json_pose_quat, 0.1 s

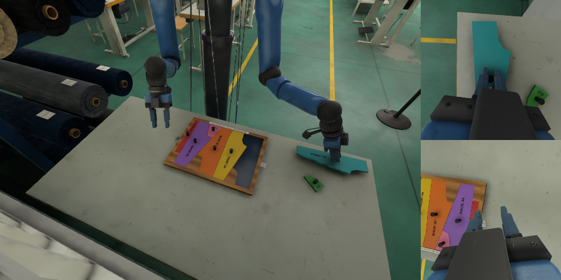R 485 -143 127, 49 9 -87, 13 -99 -2, 42. L 471 575 45, 17 46 -87, 94 -35 0, 15. Base. Camera 997 161 684, -63 -12 -76, -17 98 -1
{"right": {"position": [0.485, -0.143, 0.127], "rotation": [0.029, -0.964, -0.059, -0.258], "gripper": 0.042}, "left": {"position": [0.471, 0.575, 0.045], "rotation": [0.146, -0.795, -0.550, -0.211], "gripper": 0.015}, "base": [0.000, 0.000, 0.000]}

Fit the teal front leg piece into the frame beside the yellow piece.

{"left": {"position": [0.473, 0.563, 0.069], "rotation": [0.140, -0.809, -0.529, -0.215], "gripper": 0.000}}
